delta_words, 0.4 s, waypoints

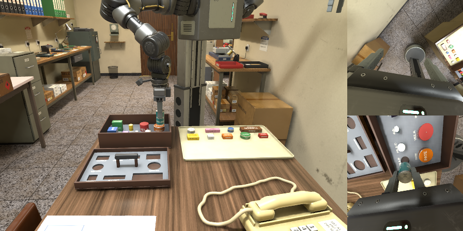R -56 349 887, -1 100 0, -5 0 100, 33. L 816 -78 1254, 0 100 0, -80 0 -60, 110. Base. Camera 489, 0 37 93, 100 0 0

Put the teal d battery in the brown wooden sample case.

R right 1 down 38 tipaway 0 close 8 L right 0 B500500500
